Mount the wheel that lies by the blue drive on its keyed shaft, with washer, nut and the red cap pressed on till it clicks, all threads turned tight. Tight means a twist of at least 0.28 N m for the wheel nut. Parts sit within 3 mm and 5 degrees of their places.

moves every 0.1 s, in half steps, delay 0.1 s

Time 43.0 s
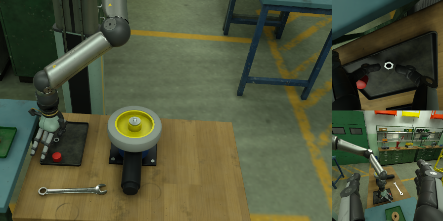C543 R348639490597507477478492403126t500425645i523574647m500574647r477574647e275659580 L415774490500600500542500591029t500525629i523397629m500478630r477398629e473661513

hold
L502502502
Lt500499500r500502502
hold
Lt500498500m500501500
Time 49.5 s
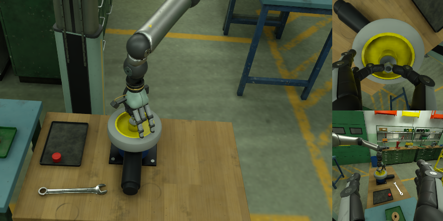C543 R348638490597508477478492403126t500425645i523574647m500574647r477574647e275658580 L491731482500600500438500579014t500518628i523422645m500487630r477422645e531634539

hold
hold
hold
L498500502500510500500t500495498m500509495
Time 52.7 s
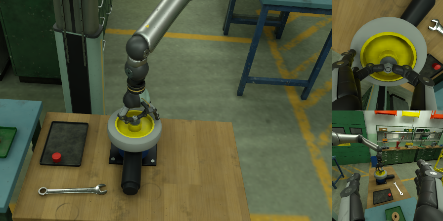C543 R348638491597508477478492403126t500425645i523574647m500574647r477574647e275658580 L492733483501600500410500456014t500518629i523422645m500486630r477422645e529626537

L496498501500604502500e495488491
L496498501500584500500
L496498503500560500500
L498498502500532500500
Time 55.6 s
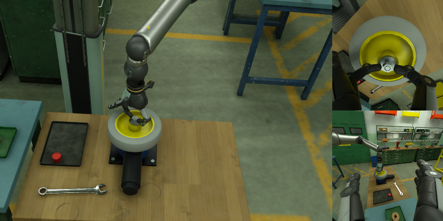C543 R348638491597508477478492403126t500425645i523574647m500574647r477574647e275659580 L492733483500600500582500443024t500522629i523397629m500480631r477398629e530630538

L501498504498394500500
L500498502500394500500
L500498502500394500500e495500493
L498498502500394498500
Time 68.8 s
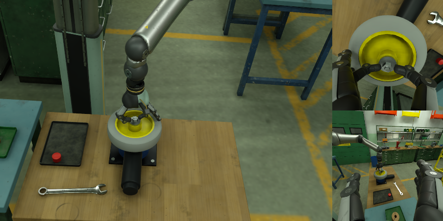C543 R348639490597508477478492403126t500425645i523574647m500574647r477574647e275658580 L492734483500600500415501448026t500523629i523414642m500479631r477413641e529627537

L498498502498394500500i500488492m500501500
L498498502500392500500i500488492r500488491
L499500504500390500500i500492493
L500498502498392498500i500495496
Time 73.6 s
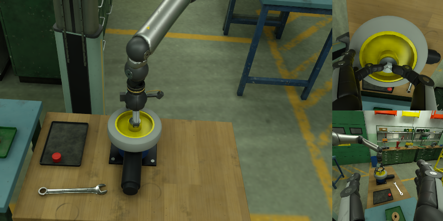C543 R348639491597508477478492403126t500425645i523574647m500574647r477574647e275658580 L492734483500600501503501400015t500517628i523421645m500485630r477422645e530629537

L498496500500610500500
L498496502500608500500e495488491
L498496502500608502500
L498496502502610502500
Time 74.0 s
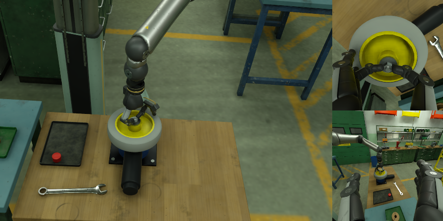C543 R348639490597508477478492403126t500425645i523574647m500574647r477574647e275658580 L492734483501600500429501430015t500517628i523421645m500485630r477422645e529627537

L498496502502610500500
L498496502500608500500
L500496502500604500500e495488493
L500496502500586500500
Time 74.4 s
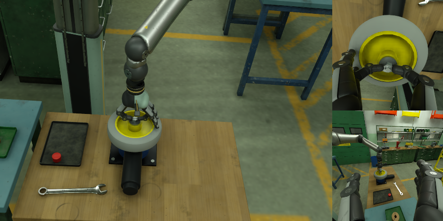C543 R348638490597508477478492403126t500425645i523574647m500574647r477574647e275659580 L492734483501600500400501504014t500517628i523421645m500485630r477422645e529626536

L498496502500562500500
L499496504500532500500
L501496504500510500500
hold
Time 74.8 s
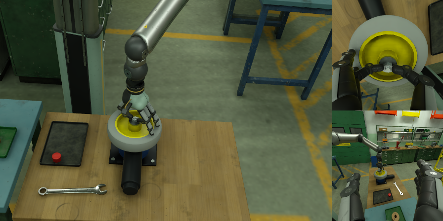C543 R348639490597508477478492403126t500425645i523574647m500574647r477574647e275658580 L492734483501600500409501541014t500518628i523421645m500485630r477422645e529625536

hold
hold
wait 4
L501496504500498500500t500497499m500505497
L501496504500494500500t500501500m500501500
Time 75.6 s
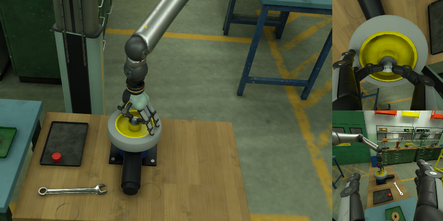C543 R348639490597508477478492403126t500425645i523574647m500574647r477574647e275658580 L492734483501600500409501541014t500518628i523421645m500485630r477422645e529625536

L501496504500490500500m500499500
L501496504500484500500
L499496504498464500500t500501500m500499500
L498498502498442500500m500498500
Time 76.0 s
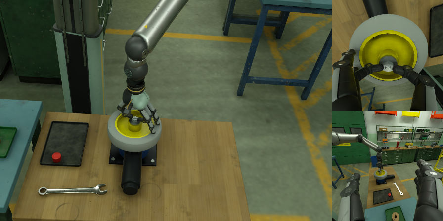C543 R348638491597508477478492403126t500425645i523574647m500574647r477574647e275658580 L492734483501600500405501531017t500519629i523421645m500484631r477422645e529625536

L500498502500418500500t500504500m500496500
L500498502500400500500
L498498500498392498500
L498500502498392498500i500497499r500497499e497504496
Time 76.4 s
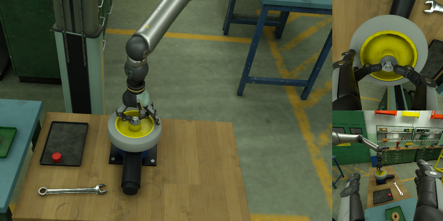C543 R348639490597508477478492403126t500425645i523574647m500574647r477574647e275658580 L492734483500600500406501467023t500522629i523421645m500481631r477422645e529626537

L498498502498392500500t500500501i500487492r500487493
L500496502500392500500t500499500i500486492r500486492
L500498502500394500500t500499500i500487492r500486492
L498500502498390500500i500487491r500488491
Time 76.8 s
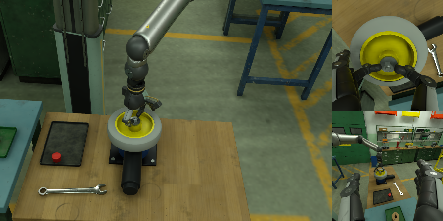C543 R348638491597508477478492403126t500425645i523574647m500574647r477574647e275659580 L492734483500600501460501409024t500522629i523410639m500480631r477411639e530628537

L500498502498390498500i500491493r500489492e497502496
L500498502500394500500i500493494
L498498502500392500500r500495496
L499500504500390500500i500498498
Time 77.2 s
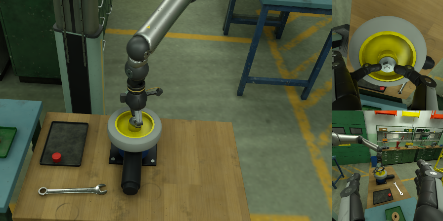C543 R348638491597508477478492403126t500425645i523574647m500574647r477574647e275659580 L492734483499600501539501408024t500522629i523399631m500480631r477399631e530629538

L498498502498390498500i500497498
L500496502498392498500
L500498502500392500500i500498498e498502498
L500498502500390500500
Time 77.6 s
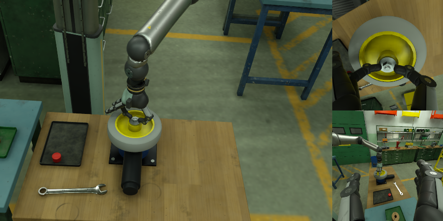C543 R348638491597508477478492403126t500425645i523574647m500574647r477574647e275659580 L492734483500600500594500466024t500522629i523398630m500480631r477397629e530631539

L498498502500392500500
L499498504498392500500
L500498502498392498500
L500498502500392500500
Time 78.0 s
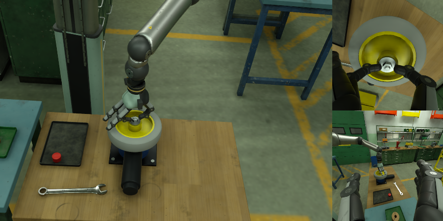C543 R348639490597508477478492403126t500425645i523574647m500574647r477574647e275658580 L492734483499600500589501546024t500522629i523397629m500480631r477397629e531632539

L498498502500392500500e495502493
L498498502498392498500
L498498502498392498500
L501498504500396500500
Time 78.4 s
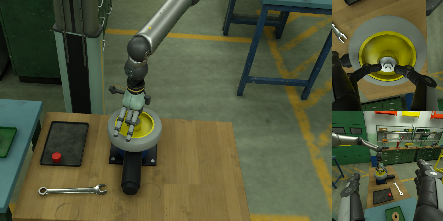C543 R348639490597508477478492403126t500425645i523574647m500574647r477574647e275659580 L492734483500600499527501596024t500522629i523397629m500480631r477397629e531633539

L500498502500414500500
L498498502498442500500
L498498502498468500500
hold
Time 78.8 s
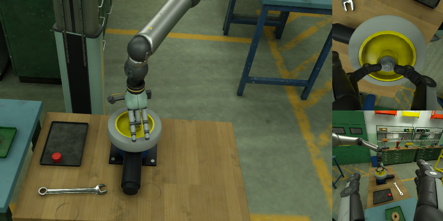C543 R348638490597508477478492403126t500425645i523574647m500574647r477574647e275659580 L492734483500600500471500596024t500522629i523397629m500480631r477397629e531634540

hold
hold
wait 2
L498500500
hold
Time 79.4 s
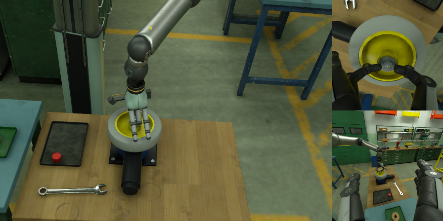C543 R348639491597508477478492403126t500425645i523574647m500574647r477574647e275659580 L492734483500600499470501595024t500522629i523397629m500480631r477397629e531635540

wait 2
L501498504t500497500m500504500
L503498504502502500500t500495500m500505500
L500498502502506500500m500505500
L500498502500512500500t500496500m500505500
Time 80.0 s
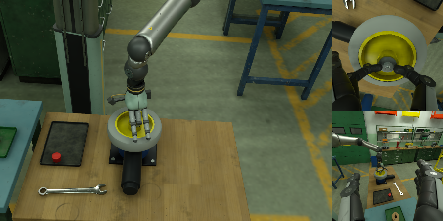C543 R348638491597508477478492403126t500425645i523574647m500574647r477574647e275659580 L492734483500600500470500596020t500520629i523397629m500482631r477397629e531635539

L500498502500522500500t500502500m500501499
L500498502500538500500t500496497i500503502m500510494r500501501e495492491
L500500502500562500500t500490494i500506505m500519488r500504504
L498498502500582500500t500484490i500506505m500524483r500508506
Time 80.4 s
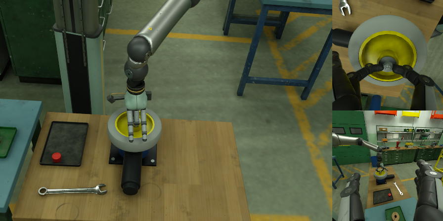C543 R348638491597508477478492403126t500425645i523574647m500574647r477574647e275658580 L492734483500600500488500599016t500519629i523398629m500485630r477398629e530634539

L499498504500592500500t500485491i500506505m500523484r500508506
L501498504502598500500t500484491i500506505m500524484r500506505
L501498504502600500500i500507505r500507504
L501498504500600500500i500507504r500507504
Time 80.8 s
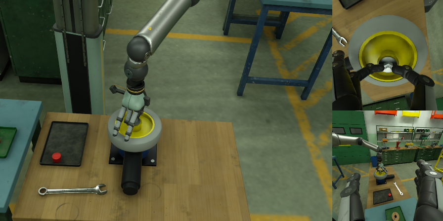C543 R348639491597508477478492403126t500425645i523574647m500574647r477574647e275658580 L492734483500600500552500585013t500517628i523405635m500486630r477405636e530633539

L501498504500600500500i500507504m500525483r500507504e497490494
L501498504502600500500i500507504r500507504
L502498502502598500500i500507504r500507504
L502498502500600500500i500507504r500507504
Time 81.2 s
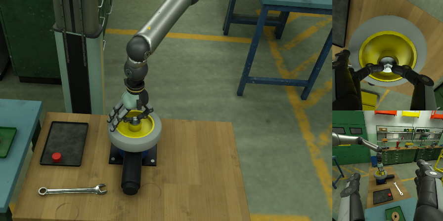C543 R348638491597508477478492403126t500425645i523574647m500574647r477574647e275658580 L492734483500600500597500526013t500517628i523413640m500486630r477413641e530632538

L502498502500600500500i500507503r500506503
L502498502500598500500
L502498502500600500500e495492491
L502498502500600500500
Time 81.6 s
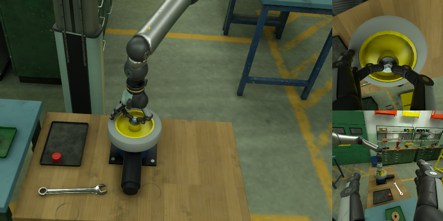C543 R348639491597508477478492403126t500425645i523574647m500574647r477574647e275658580 L492734483500600500588500453013t500517628i523421644m500485630r477421645e530631538

L502498502500600500500
L502498502500600500500
L502498502502600500500
L502498502502596500500e492490489
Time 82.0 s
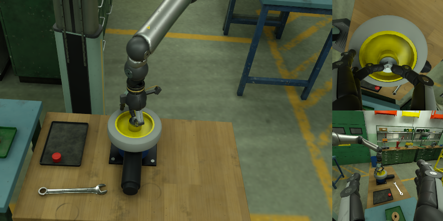C543 R348639491597508477478492403126t500425645i523574647m500574647r477574647e275658580 L492734483500600500531500405013t500517628i523422645m500486631r477422645e530630538

L502498502500582500500
L502498502500566500500
L502498502500550502500
L502500502500538502500
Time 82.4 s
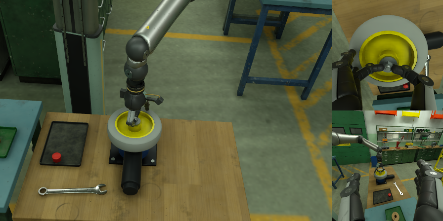C543 R348639491597508477478492403126t500425645i523574647m500574647r477574647e275658580 L492734483500600500470500405013t500517628i523422645m500486631r477422645e530628537

L502500502500534500500
L502500502500532500500
L502502502500532500500
L503502504500532500500
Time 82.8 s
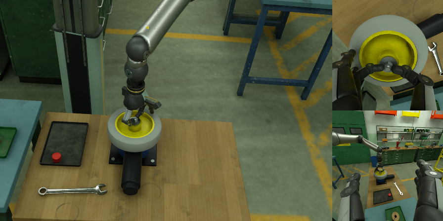C543 R348639491597508477478492403126t500425645i523574647m500574647r477574647e275658580 L492734483500600501445500416013t500517628i523422645m500486631r477422645e530628537

L503502504500532500500
L503502504500532500500
L503502504500532500500
L503502504500532500500
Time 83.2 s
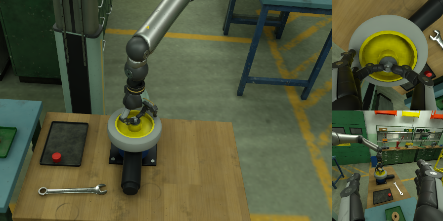C543 R348639491597508477478492403126t500425645i523574647m500574647r477574647e275658580 L492734483500600500426500432013t500517628i523422645m500486631r477422645e530628537

L503502504500534500500e495490491
L503502504500534500500
L502502502500532500500
L502502502500532500500
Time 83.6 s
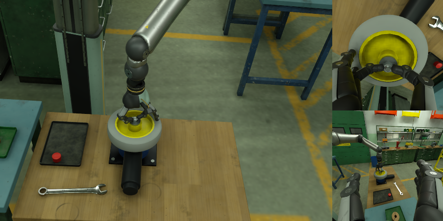C543 R348639491597508477478492403126t500425645i523574647m500574647r477574647e275658580 L492734483500600500412500453013t500517628i523422645m500486631r477422645e529626537

L502502502500532500500
L502502502502534500500
L502502502502534500500
L502502502500532500500
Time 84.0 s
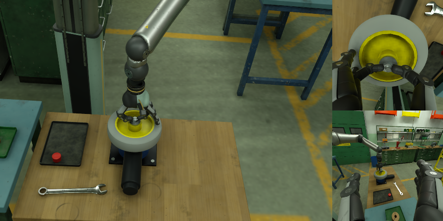C543 R348638491597508477478492403126t500425645i523574647m500574647r477574647e275658580 L492734483500600500403500476013t500517628i523422645m500486631r477422645e529626536

L502502502500520500500
hold
hold
L502500502t500488493m500520488
